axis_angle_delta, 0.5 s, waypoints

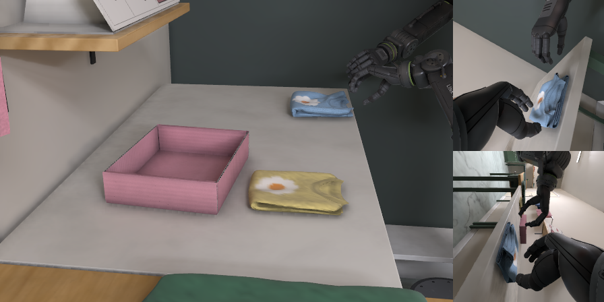R 443 -198 70, 76 25 -60, -4 94 33, 30, tips 13 18 104, 18 61 105, 3 61 105, -10 61 102, -23 63 92. L 411 -44 64, 62 4 -78, -72 44 -54, 30, tips 13 -18 105, 18 -61 106, 3 -60 106, -11 -61 102, -23 -63 92. Base. Camera 342 1315 429, 28 -89 -37, -95 -30 -1

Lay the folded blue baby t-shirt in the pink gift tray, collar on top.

right position: 2.5 0.4 1.2; rotation: -0.10 0.96 0.25 24.1; gripper: 3.0; thumb: 0.0 0.0 0.0; index: 0.0 0.0 0.0; middle: 0.0 0.0 0.0; ring: -0.1 0.0 0.0; little: 0.0 0.0 0.0
left position: 2.3 0.9 1.7; rotation: 0.24 0.53 -0.81 23.5; gripper: 3.0; thumb: 0.0 0.0 0.0; index: 0.0 0.0 0.0; middle: 0.0 0.0 0.0; ring: 0.0 0.0 0.0; little: 0.0 0.0 0.0
base: 0.0 0.0 0.0
